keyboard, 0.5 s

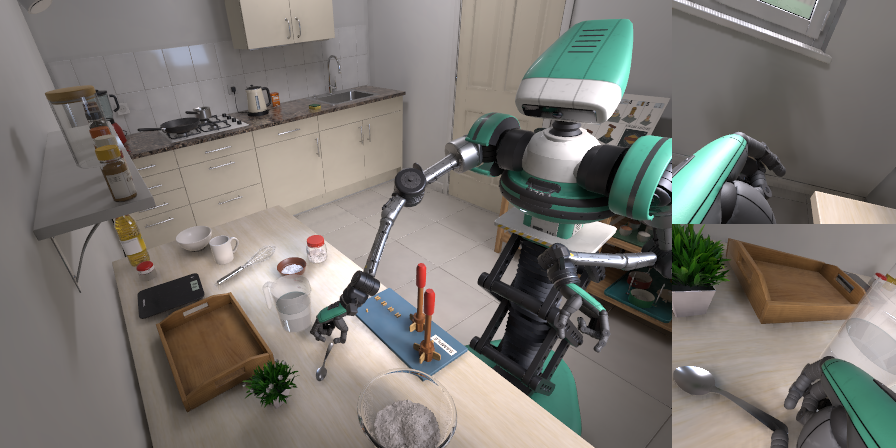R -88 840 783, -5 98 -21, -97 0 22, 11, tips 18 28 107, 18 65 108, 6 43 74, -10 40 66, -22 39 60. L 514 714 630, -49 57 -65, -80 1 61, 38, tips 15 -10 124, 15 -83 125, 6 -43 74, -10 -40 66, -21 -39 60. Base. Camera 855, -4 49 87, 100 8 0

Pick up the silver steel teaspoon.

R> a1 f26 L> x1
